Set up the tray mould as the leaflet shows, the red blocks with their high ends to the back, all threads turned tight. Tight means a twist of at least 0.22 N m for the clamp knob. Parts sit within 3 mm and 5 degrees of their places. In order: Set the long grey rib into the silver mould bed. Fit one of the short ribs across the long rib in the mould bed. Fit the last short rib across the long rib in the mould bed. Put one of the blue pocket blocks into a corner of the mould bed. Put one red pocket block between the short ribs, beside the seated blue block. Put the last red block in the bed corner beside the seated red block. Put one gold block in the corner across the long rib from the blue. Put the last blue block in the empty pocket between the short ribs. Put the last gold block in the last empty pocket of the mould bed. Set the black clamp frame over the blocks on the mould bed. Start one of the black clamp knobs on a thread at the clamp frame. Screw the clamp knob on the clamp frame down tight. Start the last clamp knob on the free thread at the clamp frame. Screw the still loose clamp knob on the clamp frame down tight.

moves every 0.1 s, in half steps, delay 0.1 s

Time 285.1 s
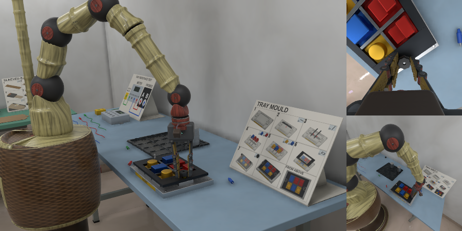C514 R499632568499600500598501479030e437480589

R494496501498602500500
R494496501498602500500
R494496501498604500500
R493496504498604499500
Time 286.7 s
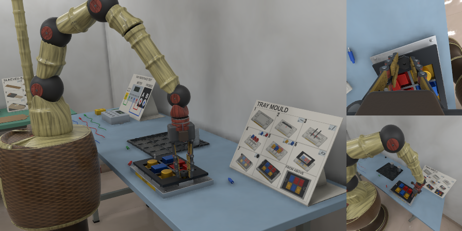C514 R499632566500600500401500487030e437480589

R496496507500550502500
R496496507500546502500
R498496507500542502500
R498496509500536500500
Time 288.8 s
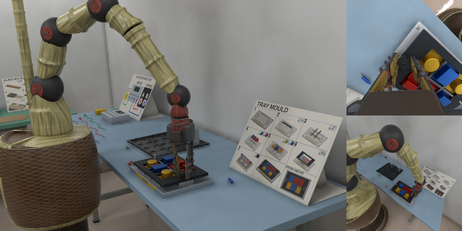C514 R499632566499600499407500537034e437481589

hold
hold
hold
R498482507500502500500
R498464509
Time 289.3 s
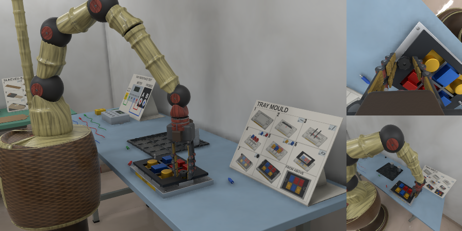C514 R499632566499600499407499537044e437481589

R500442508500502500500
R497432505
R497434503
R498444500
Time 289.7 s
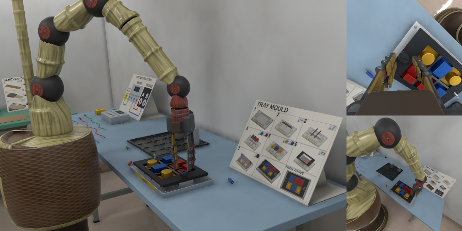C514 R499623567499600499407500538044e432475591

R500458500
R498472500
R498484500
hold
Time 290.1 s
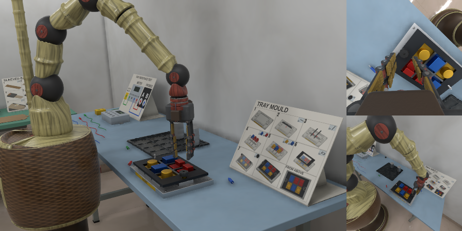C514 R499614567499600499407499538044e428471592

hold
hold
B500503500
B499512500
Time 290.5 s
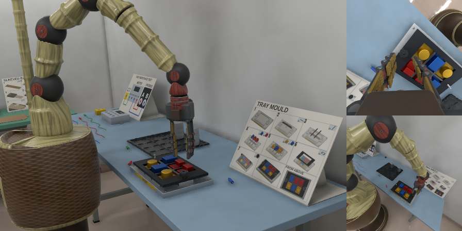C514 R499613567499600499407499538044e428471592

B497525500
B496539500
B495550500
B494557500
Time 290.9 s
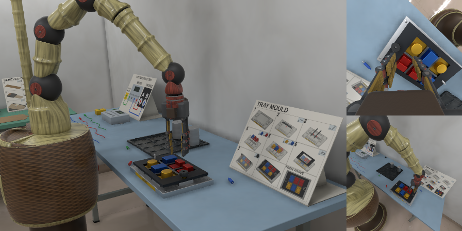C514 R493613578499600500407499538044e423470601

B494562500
B494564500
B494562500
B494556500
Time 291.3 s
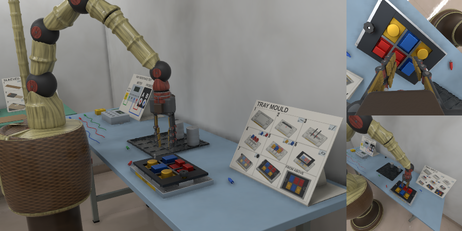C514 R481613601499600499407499538044e412470623

B495548500
B496538500
B497525500
B499511500
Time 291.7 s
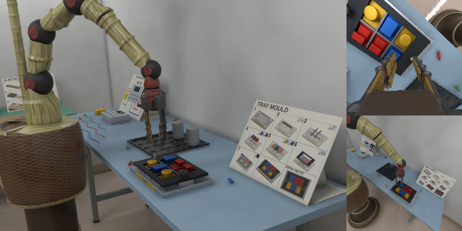C514 R472613618499600499407499538044e403471641

hold
hold
hold
hold
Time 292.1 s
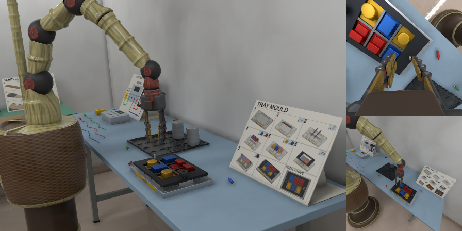C514 R472614618499600499407499538044e401471643

hold
R498494519500500500510
R503496538500498500500
R506496568500490500500
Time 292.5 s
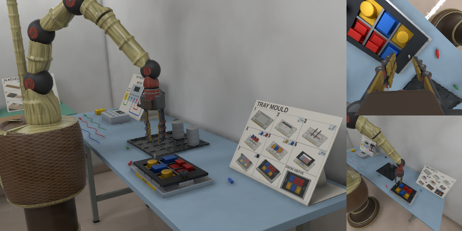C514 R472613621499600500407499538044e401470644

R507496595500480500500
R510496615500464500500
R510498625502448500500
R511498619502436500500
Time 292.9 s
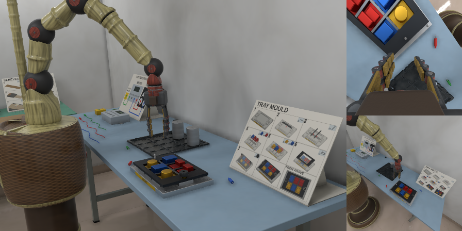C514 R475613640499600498402499519054e402469652

R508498607502432501500
R507496597502430501500
R508498593502428501500
R508498591502428501500
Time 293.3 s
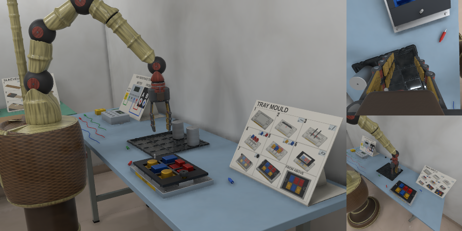C514 R477613662499600498404498471054e403469663

R508498591502428501500
R508496591502428500500
R507498589504428499500
R507498589504428501500
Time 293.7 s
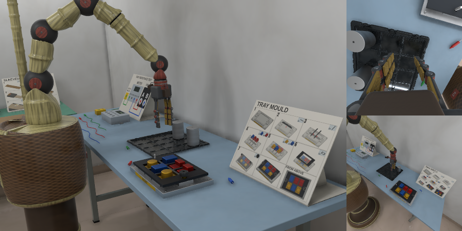C514 R479613681499600498432498427054e404470671

R507498589502428501500
R509498588502428500500
R507498589502430500500
R507496589502430500500
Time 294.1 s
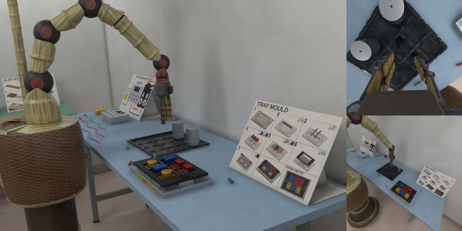C514 R481614700499600499477499403054e406472680

R507498589502428501500
R509496586502428501500
R509498586502430500500
R509498586502430500500
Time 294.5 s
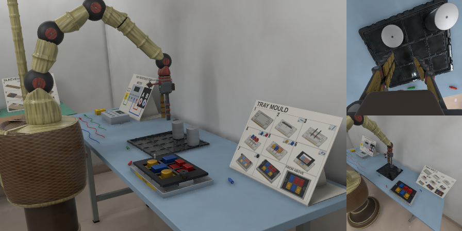C514 R482614718498600499529499404054e408475689

R509496586502430500500
R509496586502428500500
R507498587502428501500
R509498586502430501500
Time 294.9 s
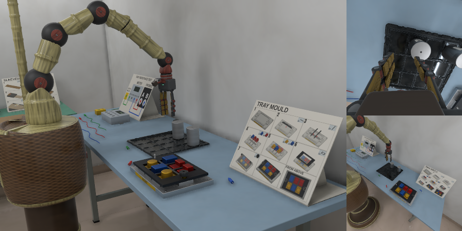C514 R484614737499600498572500431054e410479698

R509496586502430500500
R509498586502428500500
R506496585502428500500
R508498584502430500500
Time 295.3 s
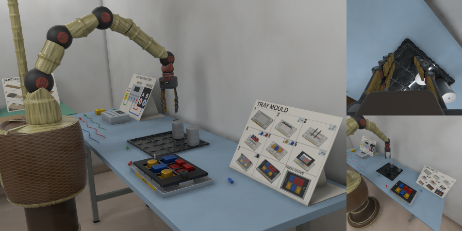C514 R486614756499600498597501476054e412485708

R509496586502430500500
R509498588502430501500
R510498592502428500500
R511504602502430500500
